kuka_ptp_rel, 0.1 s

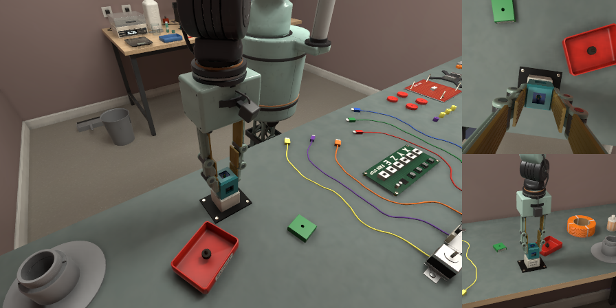R joints -42 44 120 0 17 133, 520 437 99, -1 -1 -100, 100 -2 -1, 46. Torso joints 229. Camera 718 767 487, -42 -64 -64, -83 56 -1

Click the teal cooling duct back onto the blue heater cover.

PTP_REL {A1 0.07, A2 0.64, A3 -0.16, A4 0.11, A5 -0.42, A6 -0.18}
GRIP(36.2)
